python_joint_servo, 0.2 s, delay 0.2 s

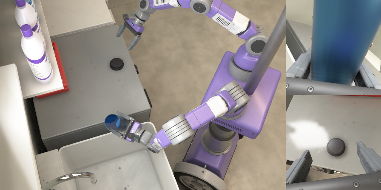R joints -17 61 -26 69 57 46 81, 644 -1 1016, 29 60 -75, 90 -43 0, 94. L joints 60 51 8 113 117 70 16, 479 409 963, 99 -10 -9, -6 -91 42, 76. Torso joints 307. Camera 58 1038 2525, 20 -45 -87, -90 -44 2
right.servo_j([-0.305, 1.067, -0.446, 1.210, 1.001, 0.798, 1.417])
right.gripper.move(0.094)
left.servo_j([1.055, 0.893, 0.139, 1.981, 2.046, 1.224, 0.273])
left.gripper.move(0.076)
torso.move(0.307)

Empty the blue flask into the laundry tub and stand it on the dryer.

right.servo_j([-0.304, 1.066, -0.446, 1.210, 1.001, 0.798, 1.416])
left.servo_j([0.854, 0.962, 0.184, 1.879, 2.221, 1.124, 0.021])
left.gripper.move(0.066)
